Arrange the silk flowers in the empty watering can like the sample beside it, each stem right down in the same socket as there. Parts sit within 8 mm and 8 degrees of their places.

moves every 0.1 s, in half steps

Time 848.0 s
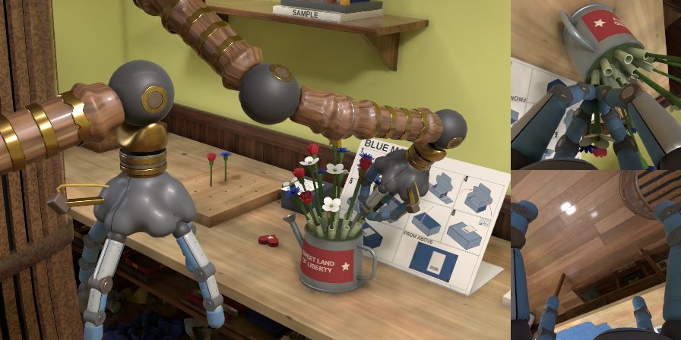C520 R465624461500600500549500587196t500390679i609500679m500609679r391500679e375572413 L568659621456581538436501424000t500509678i510500679m499490679r489500679e506575555

Lt499495497i494500497m500510494r510499495
Lt499496498i495500498m500508496r507500497
Lt500499499i498500499m500503498r502500498
Lt500501500i501500500m500499500r499500500
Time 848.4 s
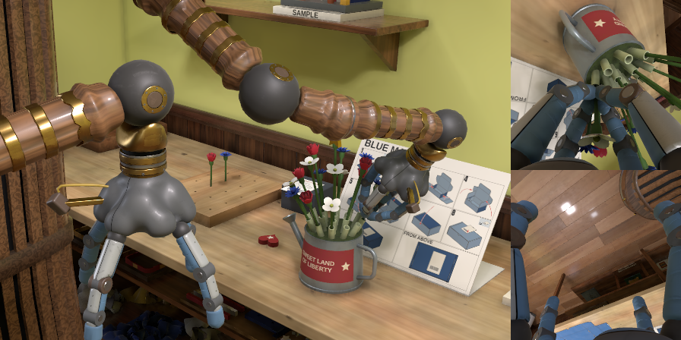C520 R465624461500600500549500587196t500390679i609500679m500609679r391500679e375572413 L568659621456581538436501424002t500510678i510500679m499489680r489500679e506575555

Lt500501500m500499500r499500500
Lt500502500i502500500m500498500r498500500
Lt500503500i503500500m500498500
Lt500506500i506500500m500494499r495500499
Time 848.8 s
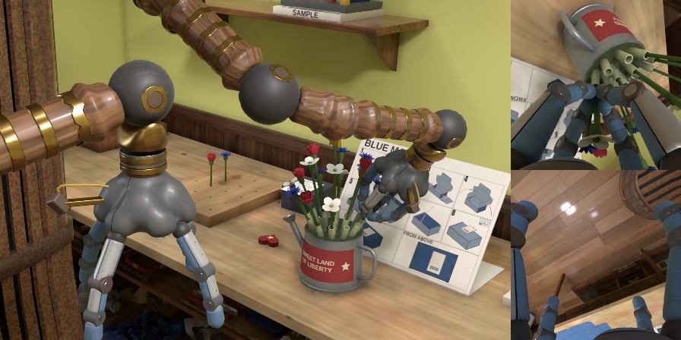C520 R465624461500600500549500587196t500390679i609500679m500609679r391500679e375572413 L567659621456581538436501424007t500513678i513500679m499487680r487500679e506575555

Lt500508500i509500500m501492499r492500499
Li507500500r493500500
hold
hold
hold
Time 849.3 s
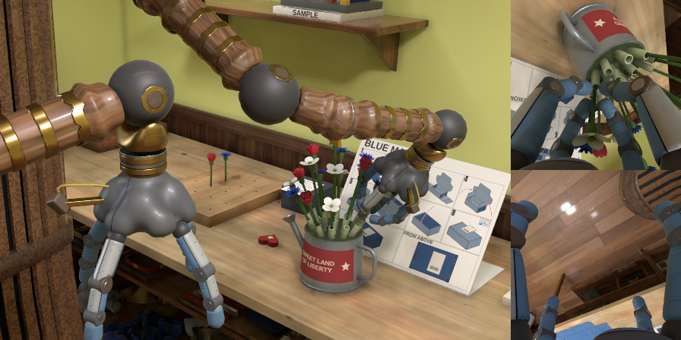C520 R465624461500600500549500587196t500390679i609500679m500609679r391500679e375572413 L567659621456581538436501424021t500520678i521500679m500479679r479500679e506575555

L504500483
L508502463
L510502453
L509502449t500501500
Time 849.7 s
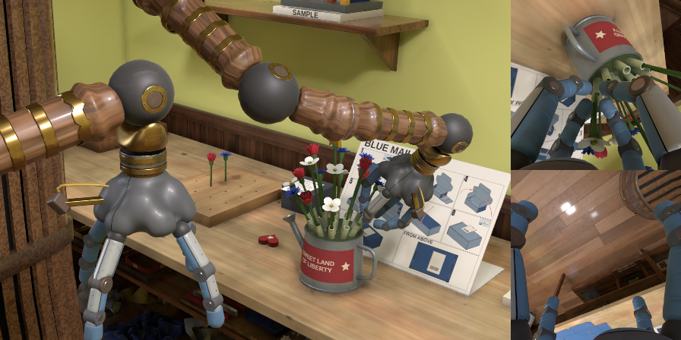C520 R465624461500600500549500587196t500390679i609500679m500609679r391500679e375572413 L569659615456581538436501424022t500520678i521500679m500479679r479500679e505574554

L509498447e507484492
L512490450t500502500i502500500m500498500r498500500
L524460470498496498500
L534428497497492497500t500503500i503500500m500497500r497500500
